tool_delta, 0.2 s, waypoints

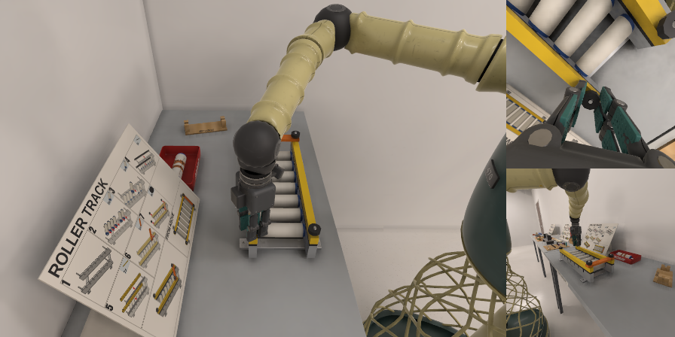R 10 560 474, -1 100 0, 48 0 -88, 25. Base. Camera 665, 1 63 77, 100 -2 0

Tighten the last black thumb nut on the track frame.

R499499500500500549475 B500500500
